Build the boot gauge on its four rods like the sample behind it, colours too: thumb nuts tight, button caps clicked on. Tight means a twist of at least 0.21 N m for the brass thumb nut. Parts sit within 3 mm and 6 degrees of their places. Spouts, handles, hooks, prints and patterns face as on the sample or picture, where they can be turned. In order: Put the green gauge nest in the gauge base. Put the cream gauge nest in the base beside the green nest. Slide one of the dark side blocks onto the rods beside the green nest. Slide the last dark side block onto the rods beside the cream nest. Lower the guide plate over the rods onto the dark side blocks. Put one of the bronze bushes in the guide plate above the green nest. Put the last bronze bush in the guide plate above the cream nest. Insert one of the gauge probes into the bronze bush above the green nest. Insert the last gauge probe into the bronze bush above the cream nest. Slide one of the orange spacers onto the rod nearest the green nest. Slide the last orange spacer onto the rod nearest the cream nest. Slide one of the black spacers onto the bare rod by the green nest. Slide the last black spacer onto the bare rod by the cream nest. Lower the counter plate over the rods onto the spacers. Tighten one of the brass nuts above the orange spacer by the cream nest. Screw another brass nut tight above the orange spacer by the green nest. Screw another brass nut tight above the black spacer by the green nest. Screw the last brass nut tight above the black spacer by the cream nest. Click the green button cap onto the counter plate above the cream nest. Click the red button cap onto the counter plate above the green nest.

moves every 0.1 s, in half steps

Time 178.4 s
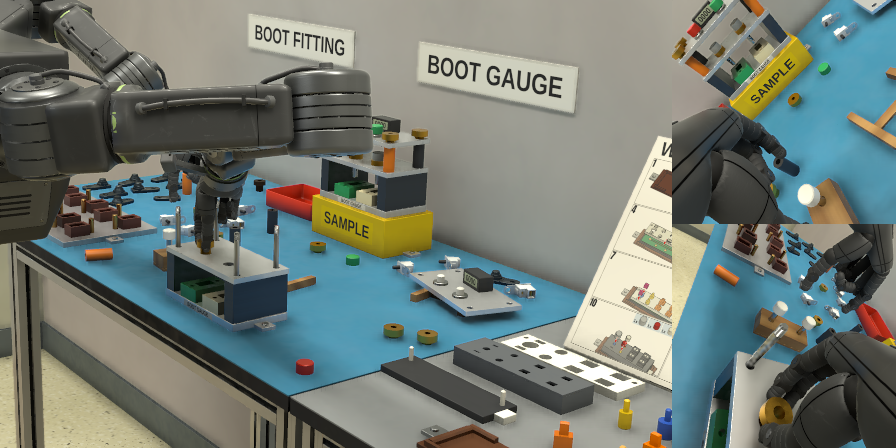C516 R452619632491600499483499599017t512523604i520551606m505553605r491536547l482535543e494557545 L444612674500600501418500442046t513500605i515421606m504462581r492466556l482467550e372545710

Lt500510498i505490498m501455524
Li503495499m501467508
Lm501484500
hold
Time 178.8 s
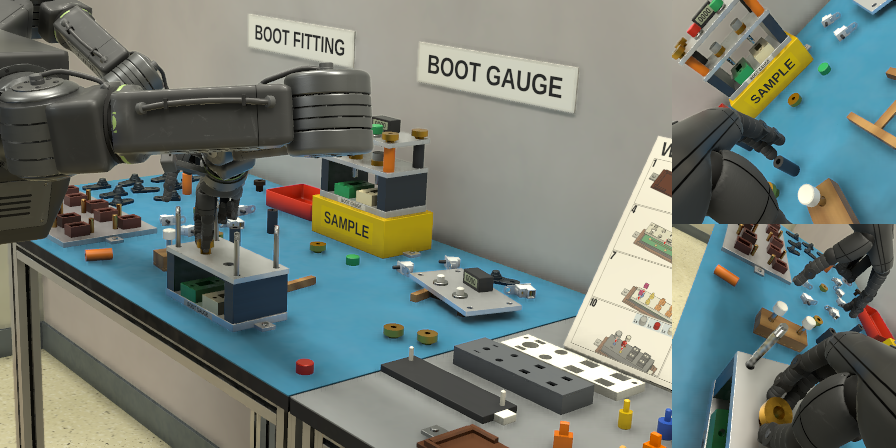C516 R452619632491600499483499599017t512523604i519551606m505553605r491536547l482535543e494557545 L444612674500600501418500442080t513509603i520411604m505416606r492466556l482467550e372545710

Lt500501500
hold
hold
R497506499 L502494511t500492501i500502501m500503500
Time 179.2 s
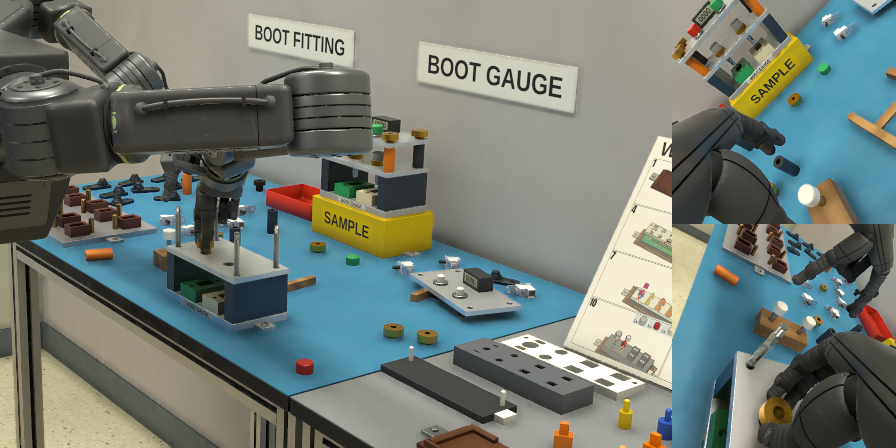C516 R452619632491600499483499599017t512523605i519551606m505553605r491536547l482535543e494557545 L444612674500600501418500442080t513511603i520411604m506411605r492466556l482467550e372545710

R497510499 L505492527t500488501i500508501m500509500
R497516499e500504507 L510504557t500488501i500512501m500512500
R497518499 L513522581t500488500i500512500m500512500
R499518498 L516544602t500488500i500510500m500512500
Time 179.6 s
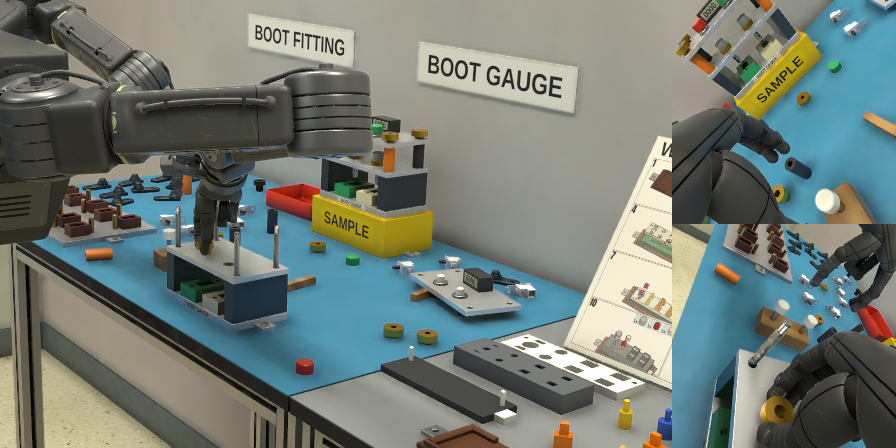C516 R452621632491600500483499599017t513523605i519551605m505553605r491536547l482535543e494557546 L445613682500600500418500442061t513497605i519423606m505423605r492466556l482467550e367547711

R499516498 L517556611500500500500t500494500i500511500m500512500
L516566606t500494500i500504500m500505500
R499516498 L514568594i500504500m500504500e486548508
Rt502523492i499489496m500491496 L510562568i500500499m500501500
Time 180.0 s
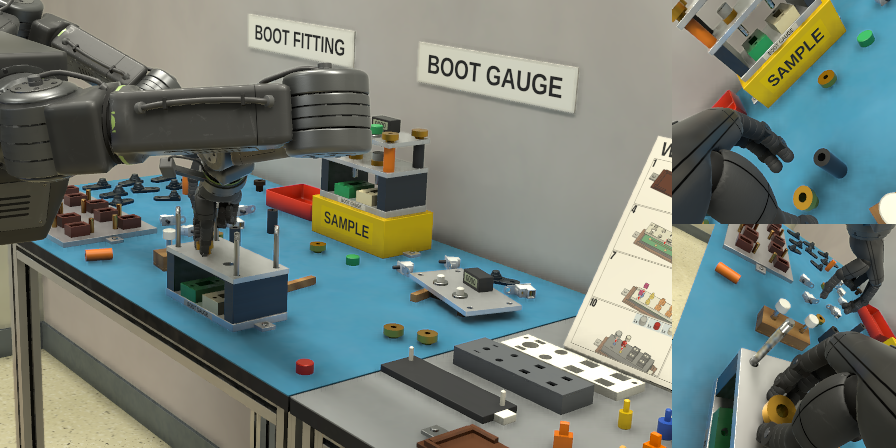C516 R452621632492600500483499599016t513523605i519551605m504553605r491536547l482535543e494557546 L448623699499600500418499442044t513488605i519431606m505432605r492466556l482467550e363554713

Rt501517494i499491497m500494497 L507548543t500491499i500505499m500505499r500500498l500500498
R501508497t500506499i499497499m500498499 L503530521t500499500i500501500m500501500r500501500l500500499
R501502497t500499500i499501500m500500501 Lt500491499i500505500m500505499r500500499
R501500497t500498501i499502500m500501501 Lt500504500i501500500m500499500r500500501l500500501
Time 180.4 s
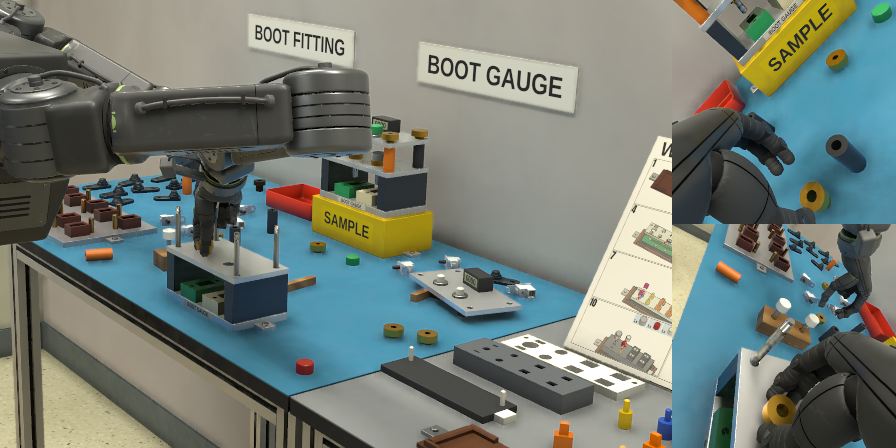C516 R452621632492600499483500599018t513522604i520552605m504553604r491536547l482535543e494557546 L449630705499600500418499442035t513483604i519435605m505436605r492466555l482467549e363558714

Rt500498500i500502500m500502500
Rt500498500i500502500m500503500 Lm500497501
Rt500495500i500507500m500507500r500499501l500499501
Rt500492500i500509500m501510501r500498503l500500502
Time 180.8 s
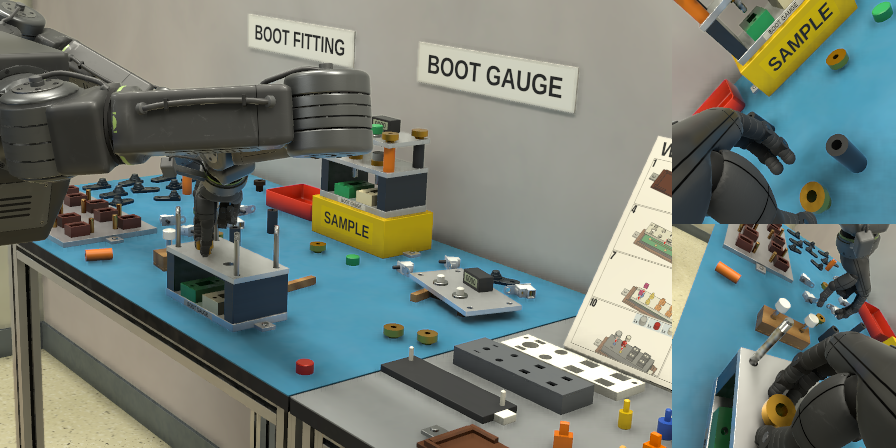C516 R452621632491600499483499599023t513520604i520556606m504556604r491536547l482535543e494557546 L449630705500600500418500442040t513487604i520435605m505434605r492466555l482467550e363558714

R499498498t500492500i500507500m501510501r500499505l500499503
R499480498t500493500m501508501l501498505
R503460498500504500500t500498500m501506501r500500502
R529434494499522498500t500502500m501500500r500500502l500500502
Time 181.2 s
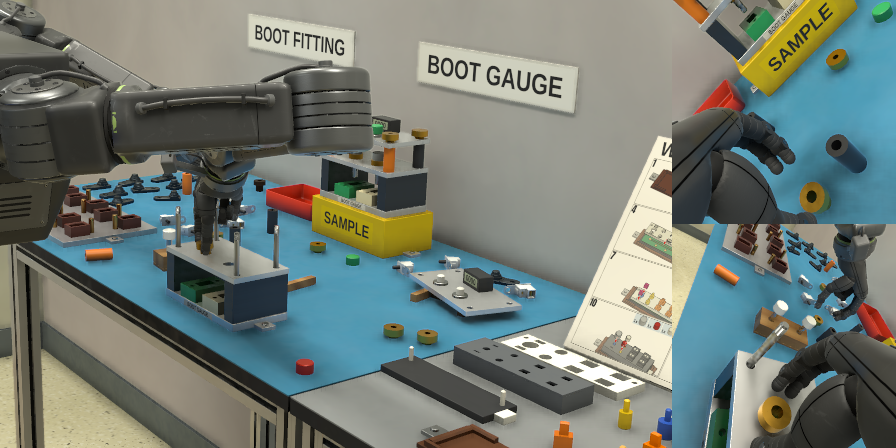C516 R453619632491600499484499599040t513512604i520563606m506567606r491534552l482533548e494556545 L449630705499600500418500442040t513487604i520435605m505434605r492466555l482467550e363558714

R558420489498544497500t500499500i500504500m500501500l500500501 L499498498
R592424483497564495500t500499500m499500500r500500502l500500501e487456450
R615438479495576496500
R630454477495584496500r500500502
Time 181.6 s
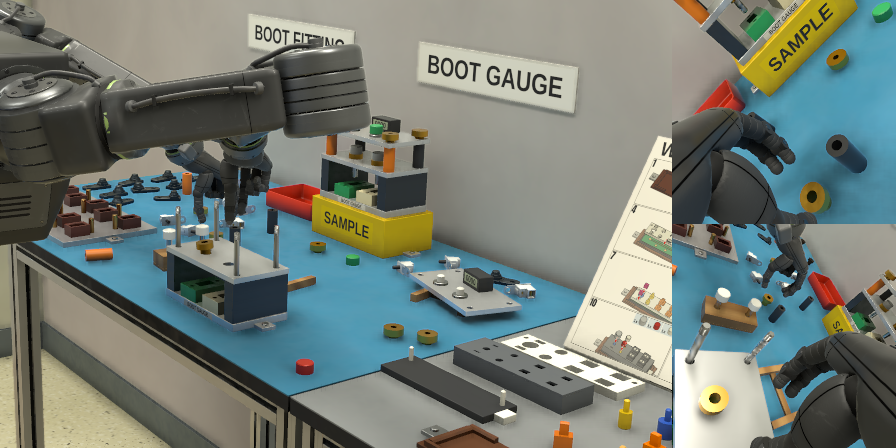C516 R465607630493600500514501599042t513512604i520566606m505567606r492534554l482533549e492549538 L449630705500600500418500442040t513487604i520435605m505434605r492466555l482467550e363558714

R639466476496586493500l501500501
R644474476496586493500
R647482474496584493500e496488489
R650488474496578493500
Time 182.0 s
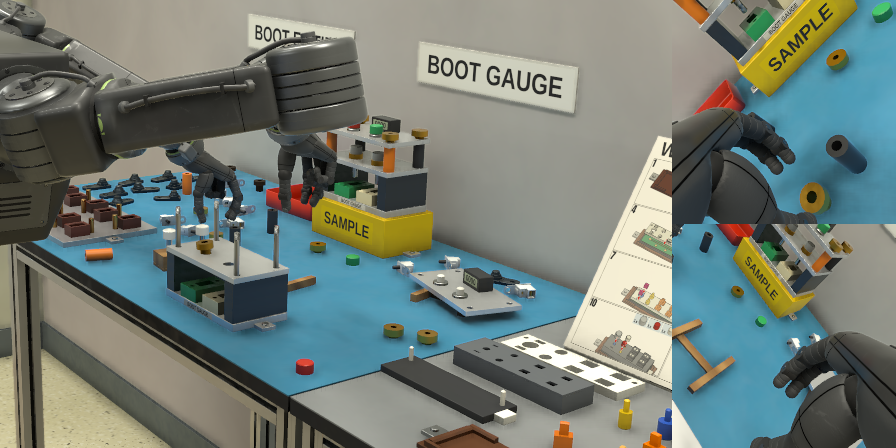C516 R488602626495600500558503581042t513512604i520566606m505567606r492534555l482533550e491548533 L449630705500600500418500442040t513487604i520435605m505434605r492466555l482467550e363558714

R650492474499572494500
R648498476499564494500
R650504474499558494500
R650508474499548494500
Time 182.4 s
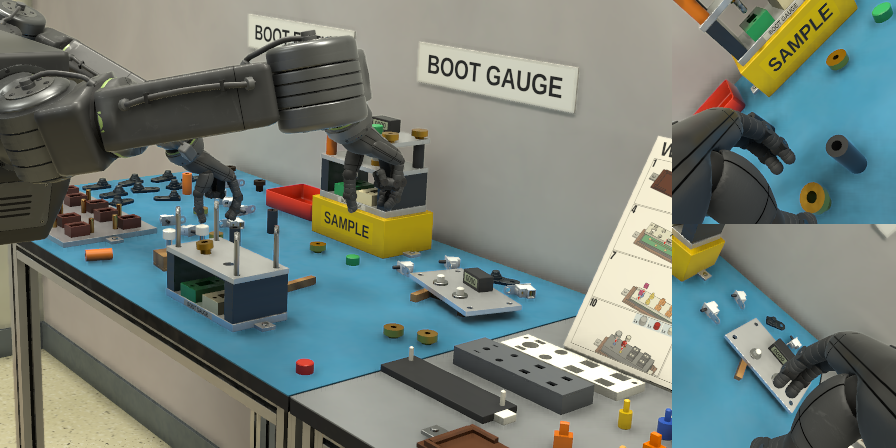C516 R513601623498600500585502553042t513512604i520566606m505567606r492534555l482533550e491548534 L449630705500600500418500442040t513487604i520435605m505434605r492466555l482467550e363558714

R650512474500536496500e507512524
R647518474500522496500e507514524
R647524474
R641532475
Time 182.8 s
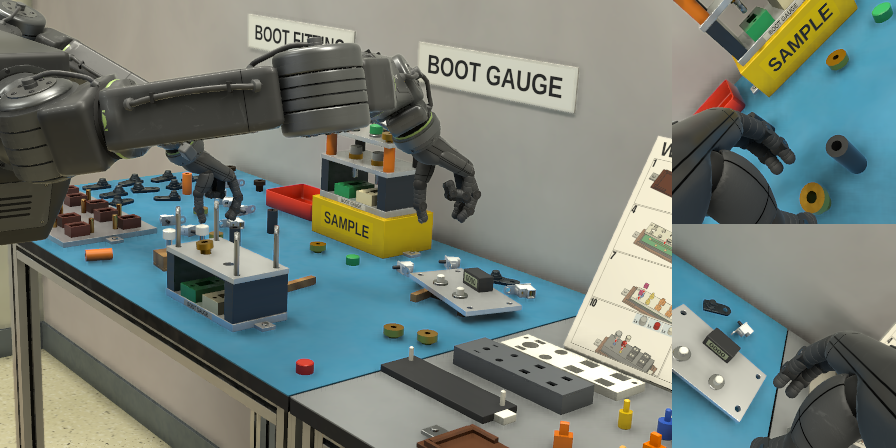C516 R538604619499600500592501539042t513512604i520566606m505567606r492534555l482533550e492550537 L449630705500600500418500442040t513487604i520435605m505434605r492466555l482467550e363558714

R630540477
R600544481
R566544486
R533532492
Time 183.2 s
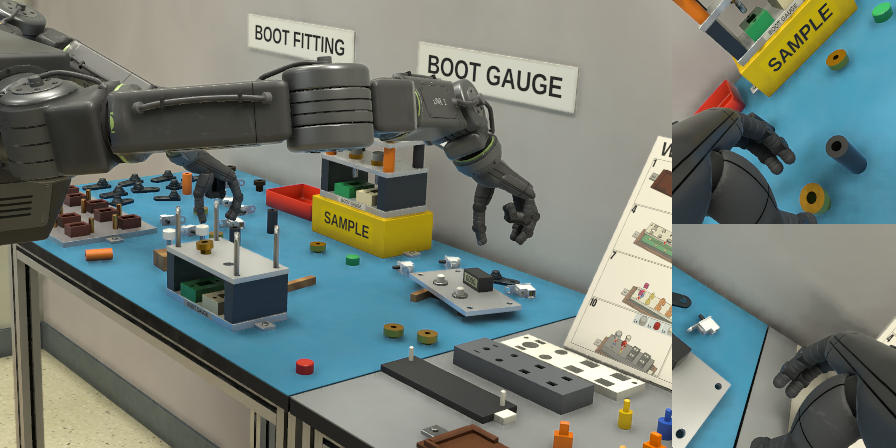C516 R556610615499600500592501539042t513512604i520566606m505567606r492534555l482533550e494556543 L449630705499600500418500442040t513487604i520435605m505434605r492466555l482467550e363558714

hold
R503506498
hold
hold
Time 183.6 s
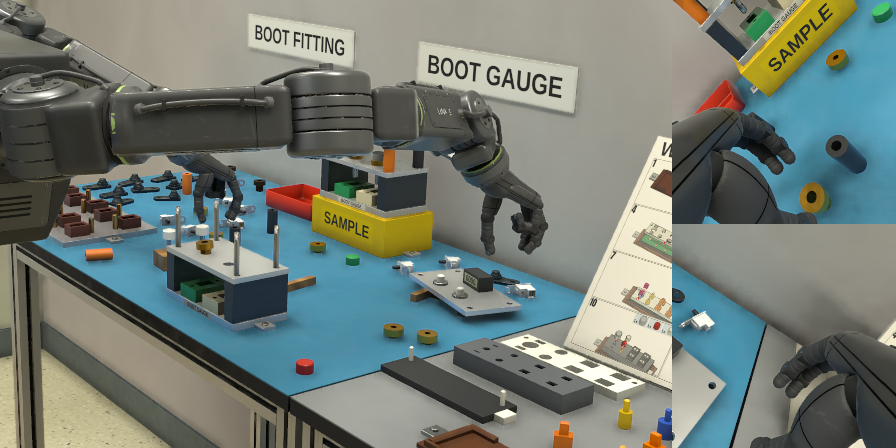C516 R558613615500600500592500539042t513512604i520566606m505567606r492534555l482533550e494557543 L449630705500600500418500442040t513487604i520435605m505434605r492466555l482467550e363558714

hold
R497498499 L499510498
L499522498
L499534498499500498500
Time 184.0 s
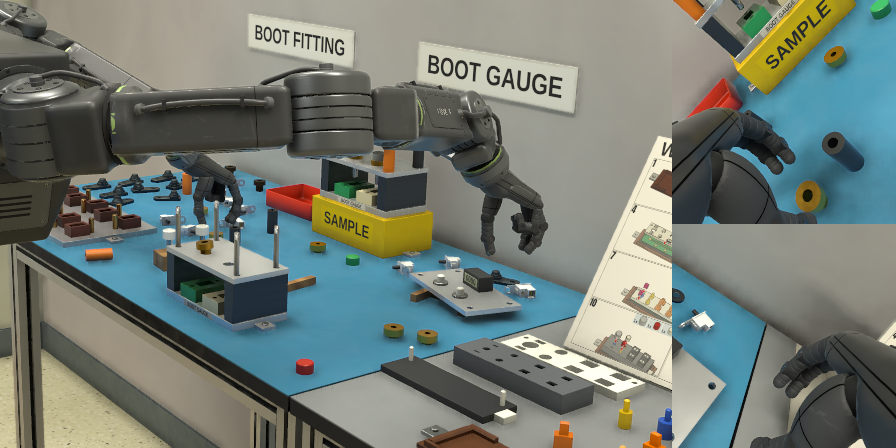C516 R558613615500600500592500539042t513512604i520566606m505567606r492534555l482533550e494557543 L449632705499600500418500442040t513487604i520435605m505434605r492466555l482467550e363558714

L500536500t500497501i500503501m500503500
L500530500t500495501i500505501m500505500
L500520500t500495500m500505500
L499512498t500494500i499507500m500505500
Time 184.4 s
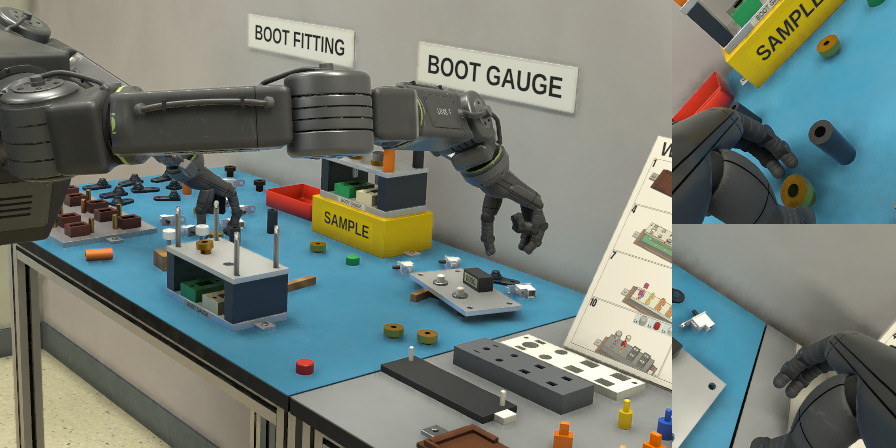C516 R558613615500600500592500539042t513512604i520566606m505567606r492534555l482533550e494557543 L449637705500600500418500442031t513483605i520439606m505439605r492466555l482467550e364561714

Lt500494500i500507500m500505500
Li500507500m500505500
Lt500495500i500507500m500506500
Lt500495500i500507500m500506500
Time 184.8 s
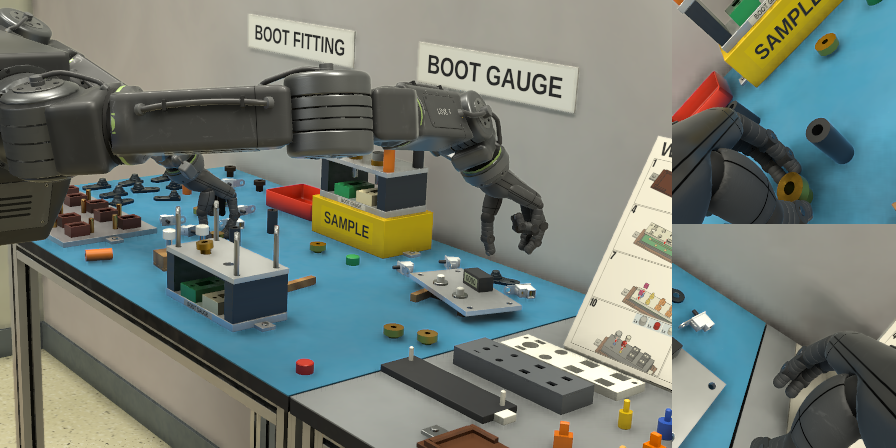C516 R558613615500600500592500539042t513512604i520566606m505567606r492534555l482533550e494557543 L449637705500600500418500442020t513478605i520447606m505445606r492466555l482467550e364561714

Lt500500499i500502499m500506499
Lt500492498i499505498m500502499
Lt501482495i498508497m500505497r500500498l501500498
L497496499t503474491i498511496m499508496
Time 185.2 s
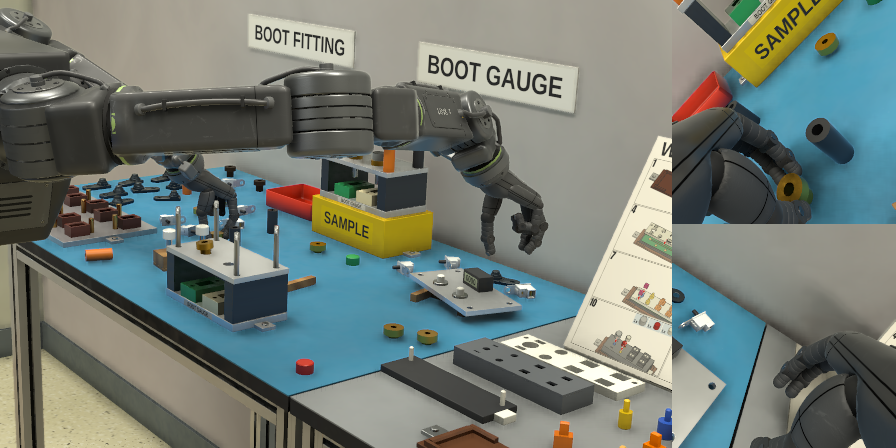C516 R558613615500600500592500539042t513512604i520566606m505567606r492534555l482533550e494557543 L449637705500600500418500442017t512477605i520448606m506446605r492466554l482467549e364562714

L497490499t503475491i498512496m499510496r500500497
L499476498i498513495m499511495l501500498
L500460496r500500498
L509434488r500500498l500500498e505466497
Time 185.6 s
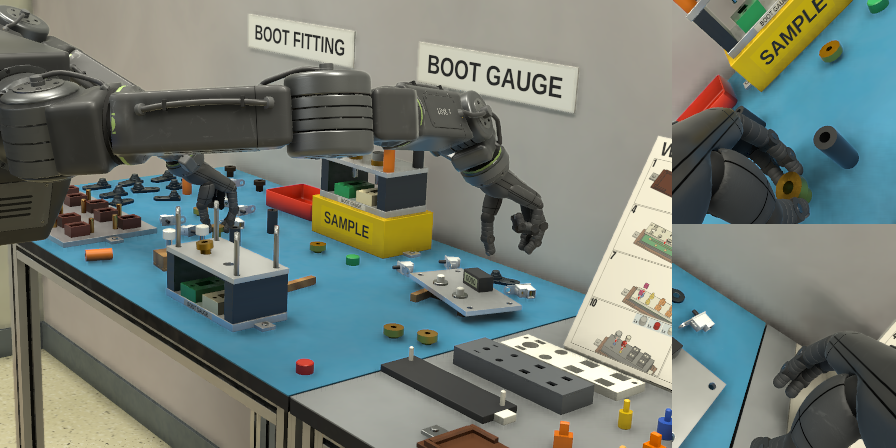C516 R558613615500600500592500539042t513512604i520566606m505567606r492534555l482533550e494557543 L449634705500600500418500442016t512476604i521449606m504446605r492466552l483467547e364560714

L520412474t504477492r500500498l500500498e511456496
L542400450e545450490
L561402427502500499500r500500498l500500498e571448483
L576416404503500498500e600452476
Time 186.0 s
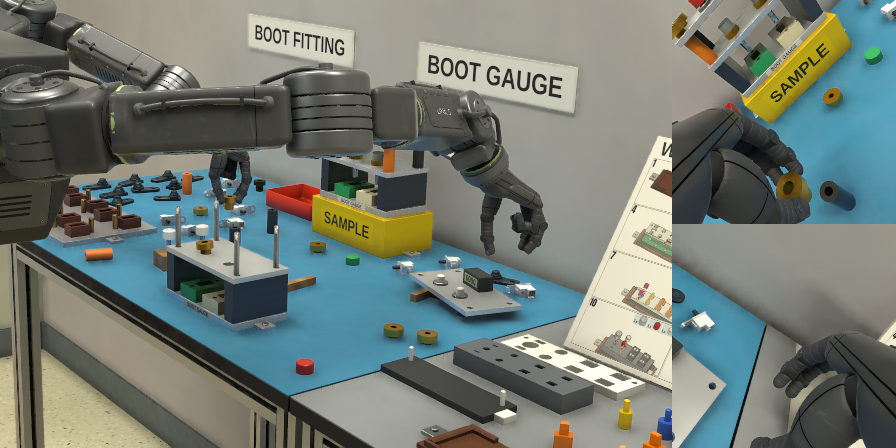C516 R558613615500600500592500539042t513512604i520566606m505567606r492534555l482533550e494557543 L455620698501600500418500442016t512476605i521449606m504447605r492466550l482467545e368553713

L582432387502500496500e614452465
L577450371502502496500i496513495r500499498l500499499
L567464361501500495500
L551476349503502494500e621460433
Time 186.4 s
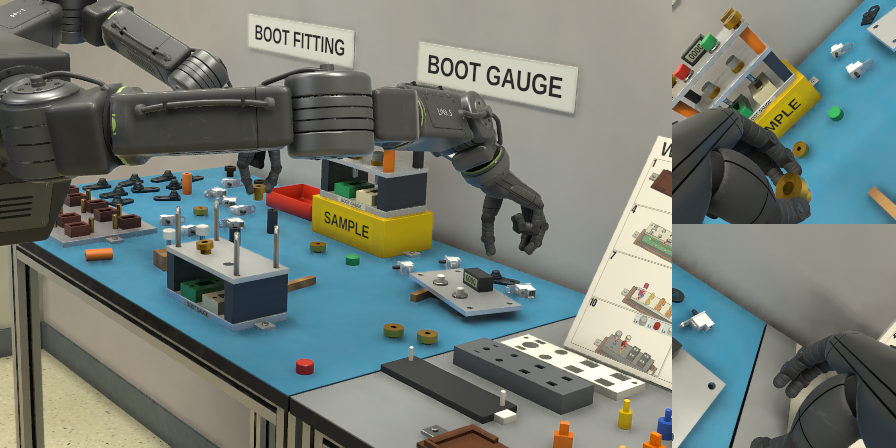C516 R558613615500600500592500539042t513512604i520566606m505567606r492534555l482533550e494557543 L470610676503600502418503442016t512476605i520448606m504447605r492465548l482466544e387546706

L534486345503500494500e618436412
L513496341m501510496r499499499l500499499e611418393
L495502343504500495500e600412374
L476510345504500495500e588436378
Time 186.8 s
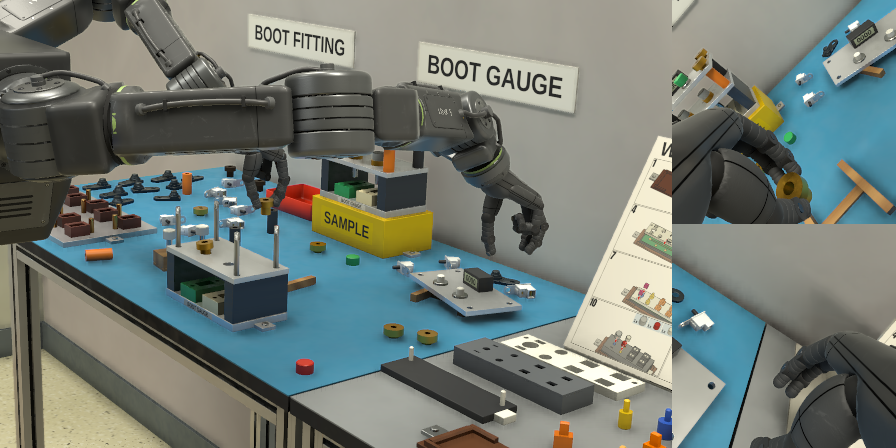C516 R558613615500600500592500539042t513512604i520566606m505567606r492534555l482533550e494557543 L473609649506600504418507443016t513477605i520448606m506447605r491465547l482465543e406534690

L460516349e579456377
L448524357502500496500e571480388
L443528368e567510405
L452532398501500497500e557532432
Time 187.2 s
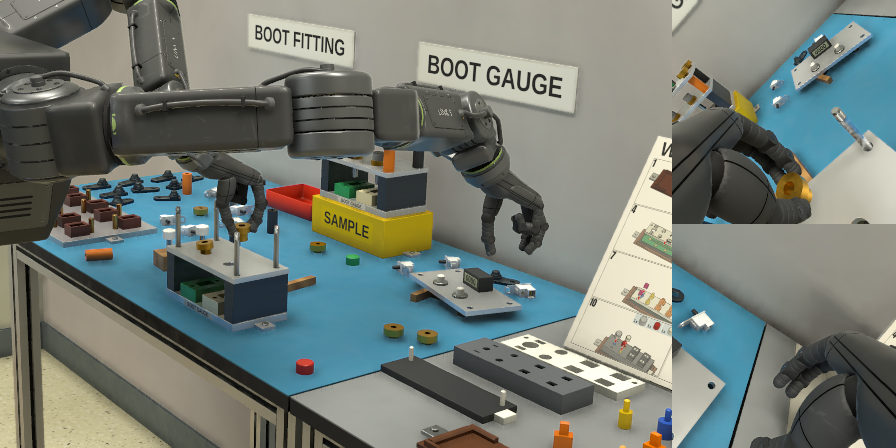C516 R558613615500600500592500539042t513512604i520566606m505567606r492534555l482533550e494557544 L466612629508599506419510443016t513477605i520448606m506447605r491465547l482465543e419529670

L465534432e543534454
L480524466
hold
hold
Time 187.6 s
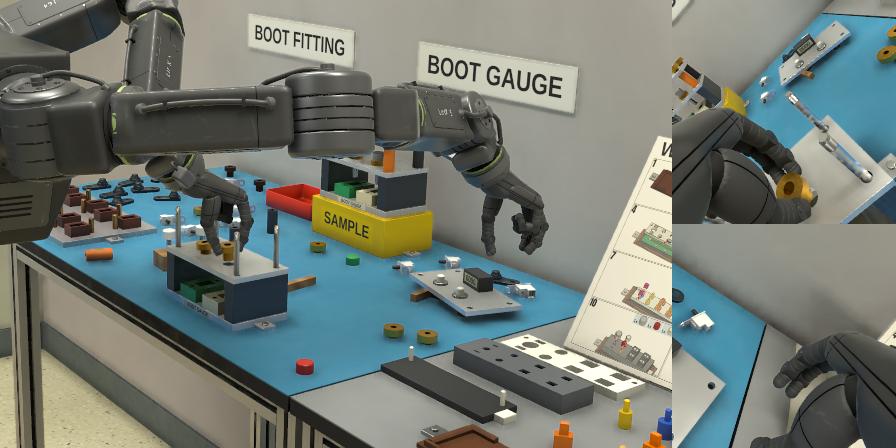C516 R558613615500600500592500539042t513512604i520566606m505567606r492534555l482533550e494557544 L462617620508599506419511443016t513477605i520448606m506447605r491465547l482465543e424533664

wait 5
L497500502
hold
hold
hold
L498500501500500496500
L498502501499502491500
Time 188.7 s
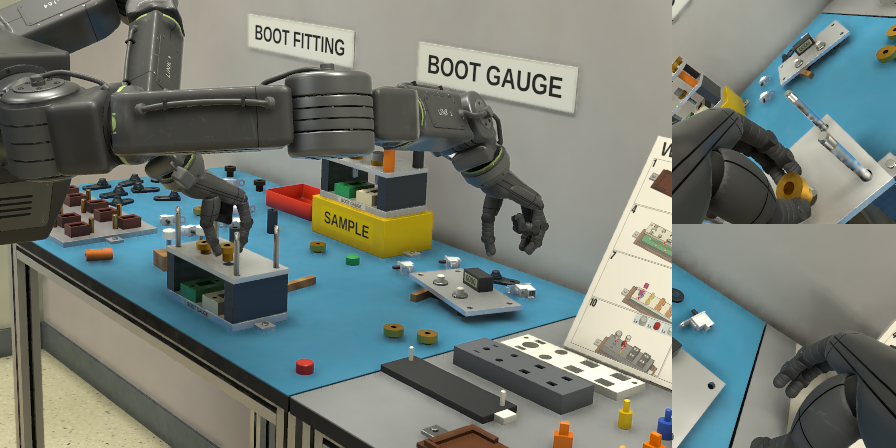C516 R558613615500600500592500539042t513512604i520566606m505567606r492534555l482533550e494557544 L462617620509599506419511443016t513477605i520448606m506447605r491465547l482465543e424533664

L498502501
L498504501
L498504501
L498506501499498498500
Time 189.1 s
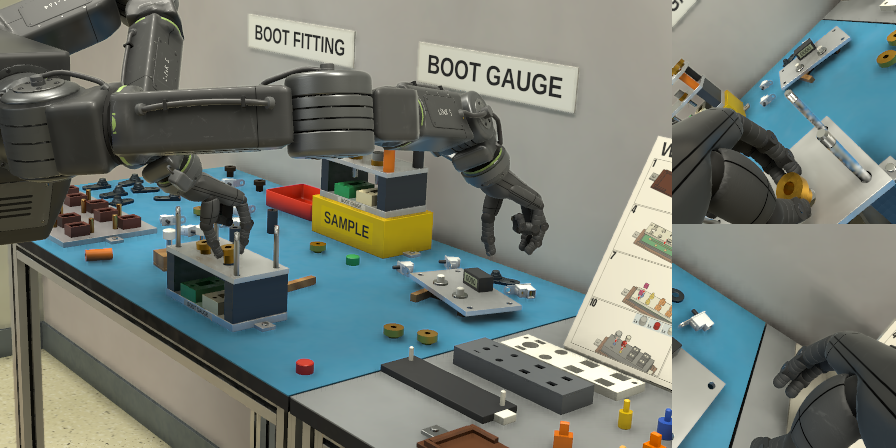C516 R558613615500600500592500539042t513512604i520566606m505567606r492534555l482533550e494557544 L462618620512599506419513443016t513477605i520448606m506447605r491465547l482465543e425534664

L496504500e501498495
L495502499500500500500
L497500495502500508500
L503500494504500519500e504508500
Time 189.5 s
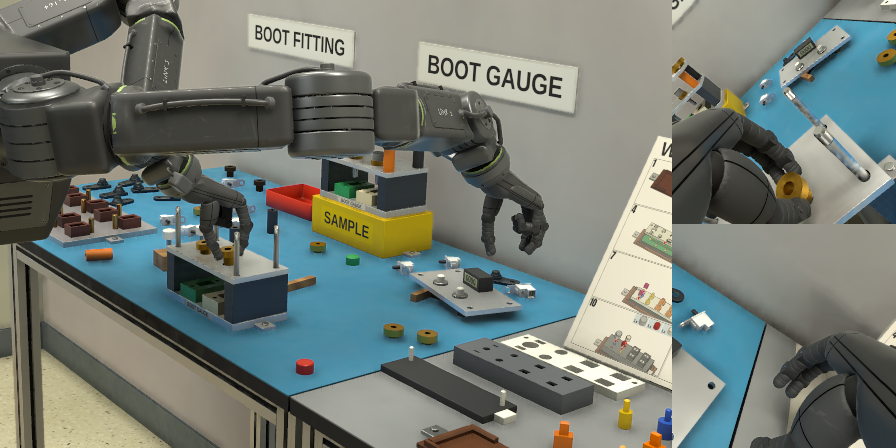C516 R558613615500600500592500539042t513512604i520566606m505567606r492534555l482533550e494557544 L462618620512599506419513443016t513477605i520448606m506447605r491465547l482465543e425533663

L508500498498500524500e501522521
L511500503489500525500e495532542
L507500512481500518500e484516551
L502500515477498509500e479496543
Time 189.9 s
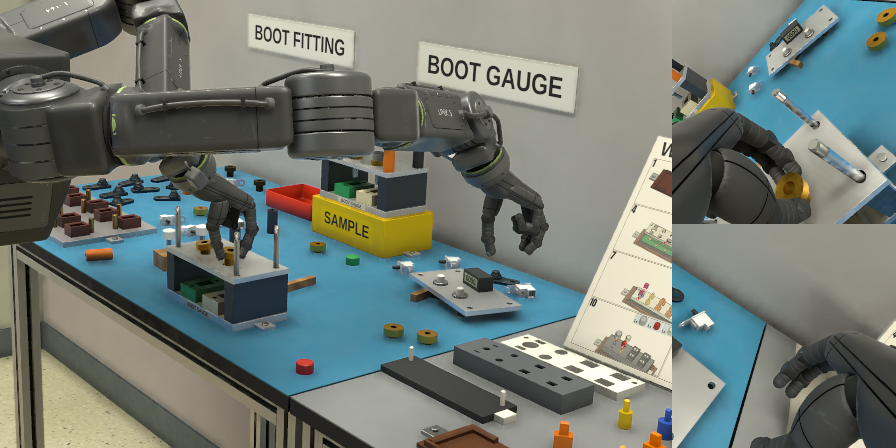C516 R558613615500600500592500539042t513512604i520566606m505567606r492534555l482533550e494557544 L463619620498600502418500443016t513477605i520448606m506447605r491465547l482465543e424537668

L495500515479498496500e477478525
L488498512486498485500
L484498505498500478500t503475491i498513496m499509497r500499500e495496503
L485498497509500476500e509506488
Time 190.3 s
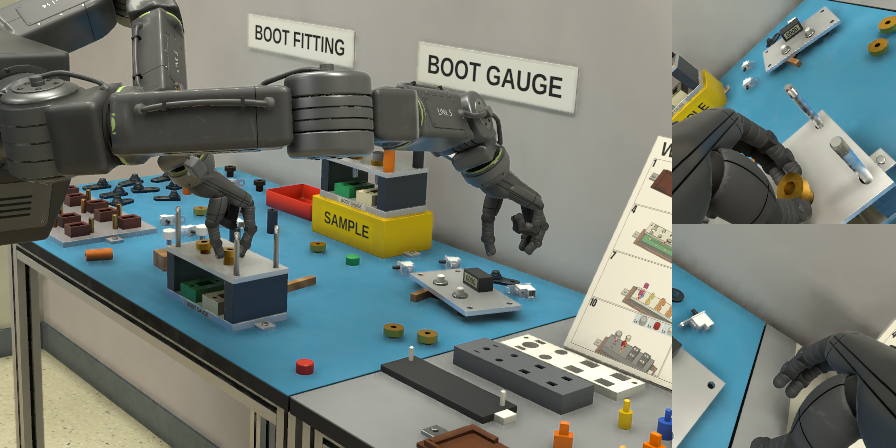C516 R558613615500600500592500539042t513512604i520566606m505567606r492534555l482533550e494557544 L463619621501600493418497442016t513477605i520448606m506447605r491465547l482465543e421534671

L488500491517500481500e520514474
L493500488520500491500e522504462
L500500493509500504500e511508484
L504502500498500513500
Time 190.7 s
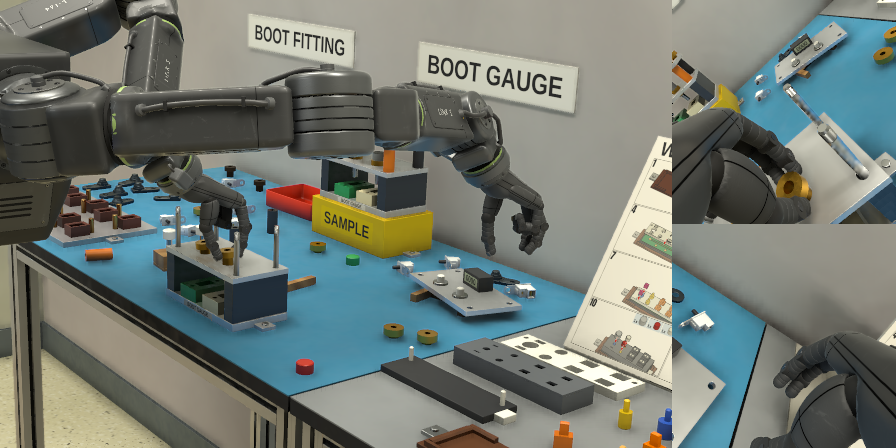C516 R558613615500600500592500539042t513512604i520566606m505567606r492534555l482533550e494557544 L462619620510599502419510443016t513476605i520448606m505446606r491464547l482465543e424535666

L505502504494500513500
L502504503
hold
hold
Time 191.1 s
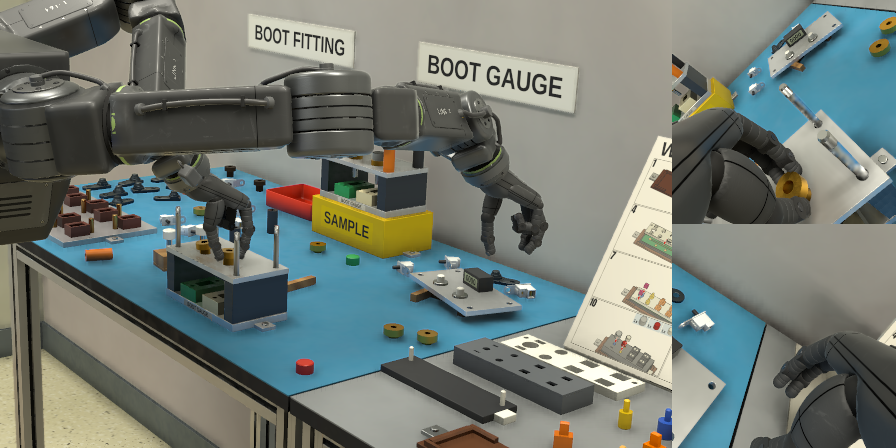C516 R558613615500600500592500539042t513512604i520566606m505567606r492534555l482533550e494557544 L462619620504600500418503443016t513476605i520448606m505446606r491464547l482465543e424536669

hold
L498506501e503514505
L498510501e505522509
L498514501
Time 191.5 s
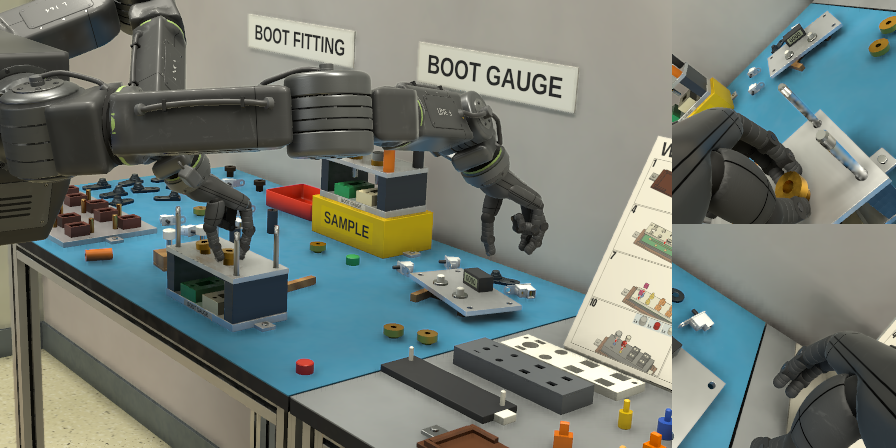C516 R558613615500600500592500539042t513512604i520566606m505567606r492534555l482533550e494557544 L462620620504600500418503443016t513476605i520448606m505446606r491464547l482465543e424537669

L498518501
L498518501
L498516501t502477491m500510495e506524506
L497514502e504522507
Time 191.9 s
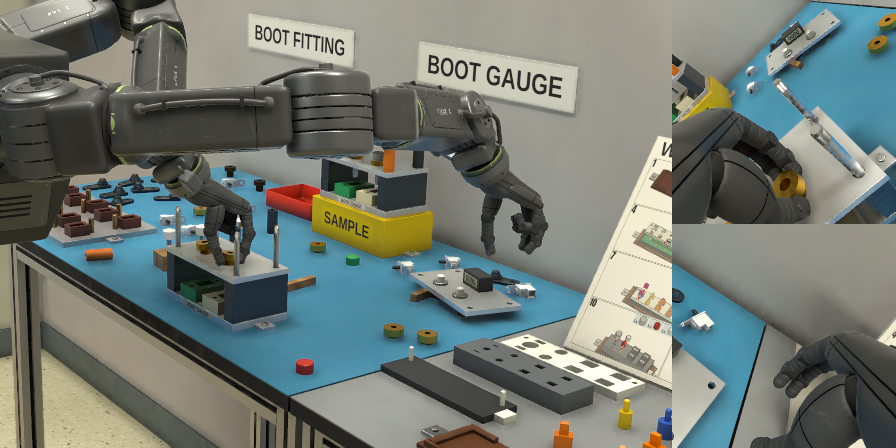C516 R558613615500600500592500539042t513512604i520566606m505567606r492534555l482533550e494557544 L462621620504600500418503443015t513475604i520448606m505446605r491464547l482465543e425540670

L498516501e506524506
Le505516501
L498514501t501483495i498510497m500508497
L497508502t500494499i499503499m500503499e502496492
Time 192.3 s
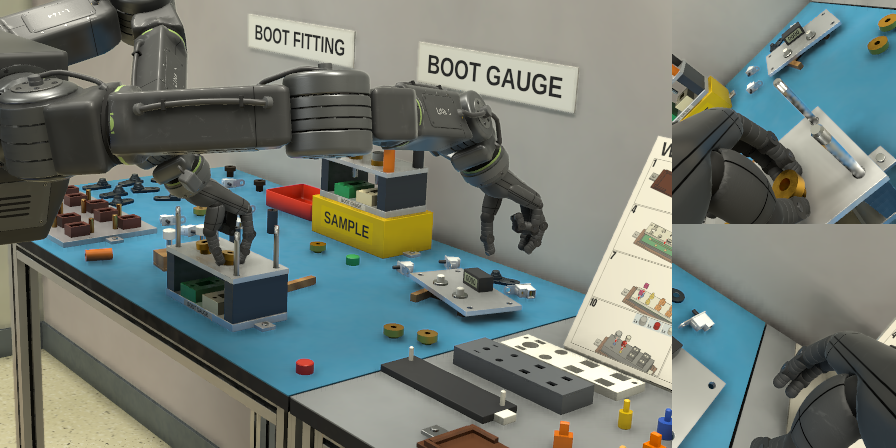C516 R558613615500600500592500539042t513512604i520566606m505567606r492534555l482533550e494557544 L462621620504600499418503443015t513476604i520448606m505446605r491464547l482465543e425541671

L496500500t500501500i500499500m500499500e499486491
Lt500501500i500498500m500499500e499486491
Lt500502500i500498500m500498500
L496500500t500502500i500498500m500498500
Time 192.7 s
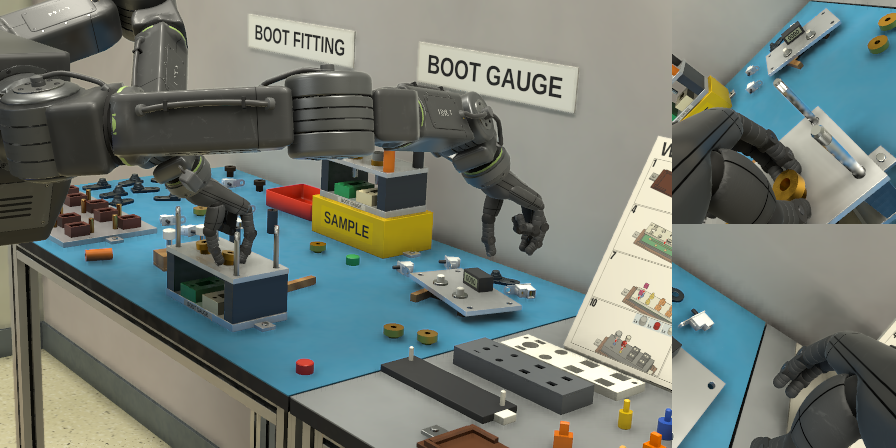C516 R558613615500600500592500539042t513512604i520566606m505567606r492534555l482533550e494557544 L462621620504600499418503443019t513477604i520446606m505444605r491464547l482465543e424539670

Lt500506500i500493500m500494500r500501501l500500501
Lt500510500i500488499m500492500r500500503
L497496499t500510500i499491499m500495500r500502505l500501503
L498480501t500509500i500497499r500501503l501502505e492472491
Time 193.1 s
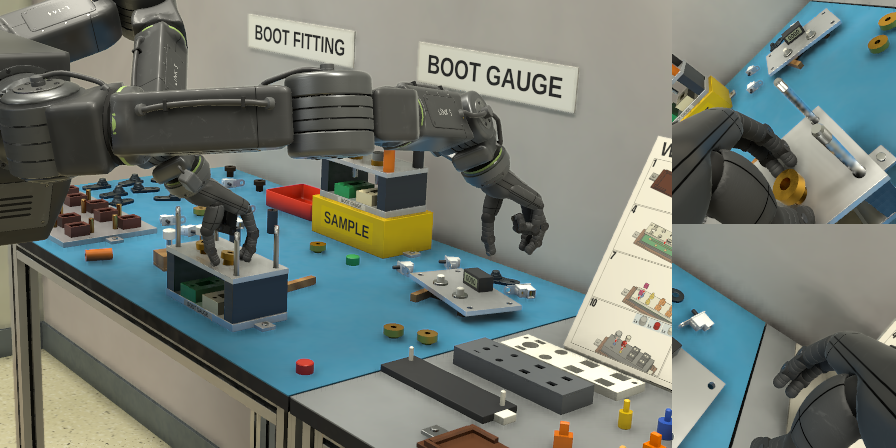C516 R558613615500600500592500539042t513512604i520566606m505567606r492534555l482533550e494557544 L462621620504600500418503443035t513485604i520436606m505437605r491465550l481465544e424539670

L496460505t500504500i500501500r500502503e480444489
L487430522500506500500t500498500r500501503l500500503e451406496
L474410543500516500500t500496500i500501500l500500501e421400531
L459410573501532502500l500500501e389418579
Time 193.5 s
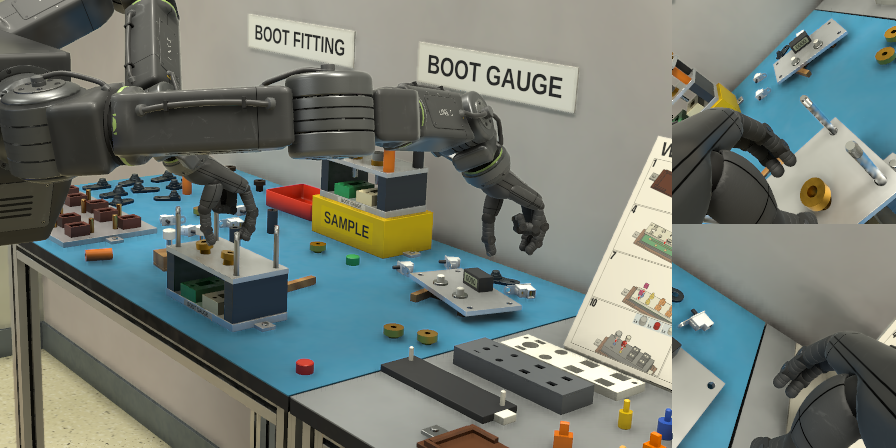C516 R558613615500600500592500539042t513512604i520566606m505567606r492534555l482533550e494557543 L461612623504600500416503445037t513486604i520437605m505437605r492467554l482467548e418527670

L445426600501546502500r500500502l500500501e361450619
L436452619502560503500t500499500e338484642
L431472627502566503500e319512642
L428492626502570503500l501500501e307552637
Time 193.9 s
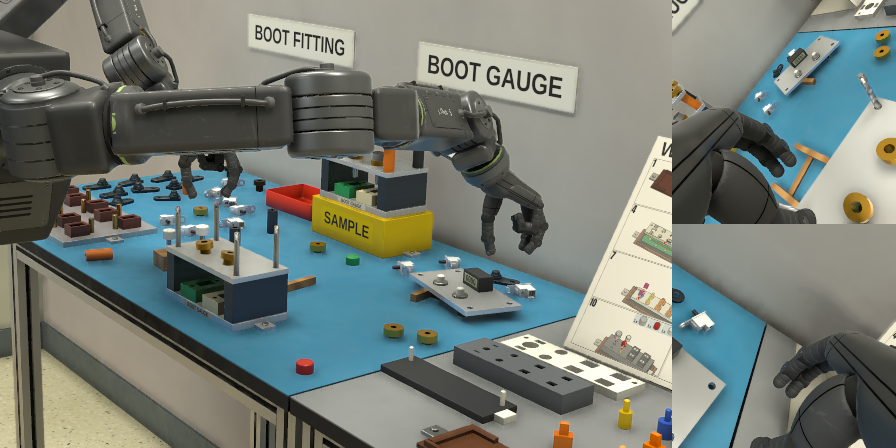C516 R558613615500600500592500539042t513512604i520566606m505567606r492534555l482533550e494557544 L452602641502600499404502473035t513485604i520437605m505437605r492467555l482467549e393521691

L427508624501570502500e300594625
L429528623501568502500e305628603
L434548620501564502500e323644574
L443568608503554501500e361644544
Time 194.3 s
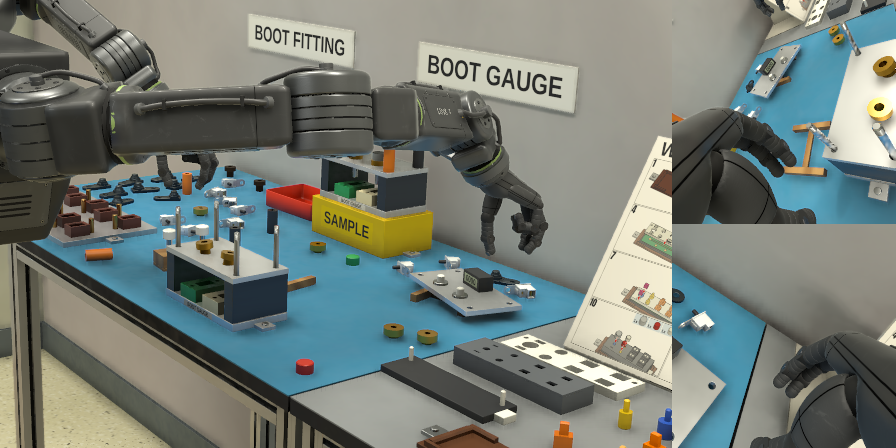C516 R558613615500600500592500539042t513512604i520566606m505567606r492534555l482533550e494557543 L440605661500600499401501511035t513485604i520437605m505437605r492467556l482467550e360539709

L452582588503542501500e396624524
L467580559503526501500e442592511
L480566533e473560505
L491540512e490536503
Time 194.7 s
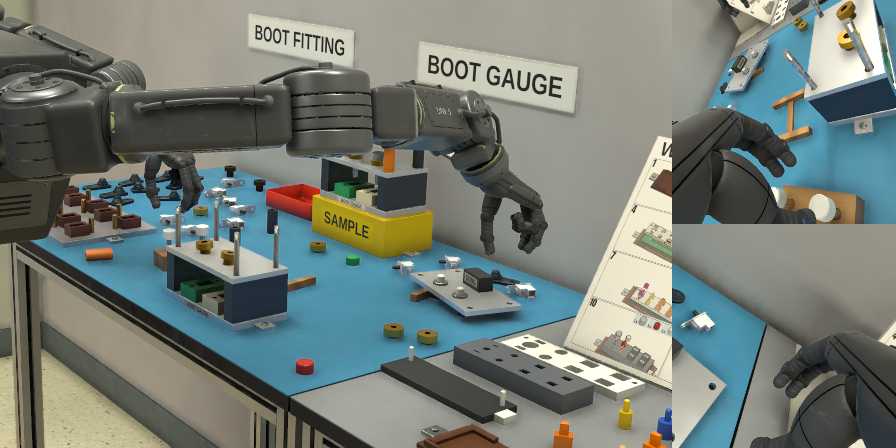C516 R558613615500600500592500539042t513512604i520566606m505567606r492534555l482533550e494557544 L434618673500600499405500530035t513485604i520437605m505437605r492467556l482467550e347556713

Le503518501
hold
L499500498
hold
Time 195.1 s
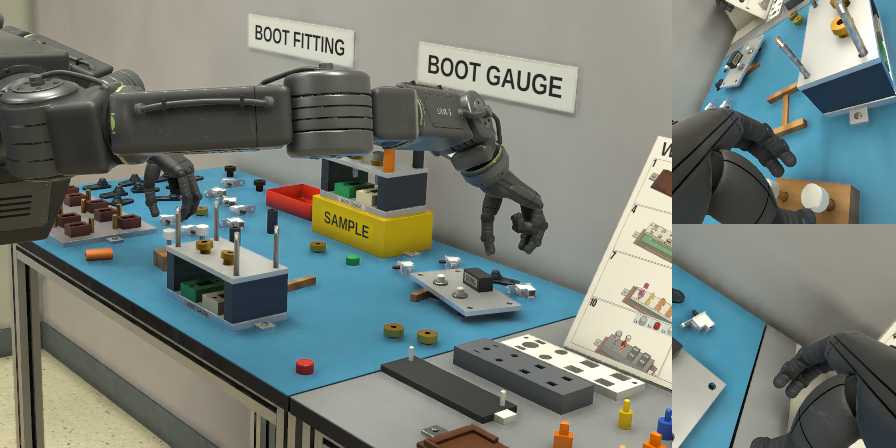C516 R558613615500600500592500539042t513512604i520566606m505567606r492534555l482533550e494557544 L434621674500600500405500530035t513485604i520437605m505437605r492467556l482467550e346558713

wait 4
L500500496
hold
hold
L499498498
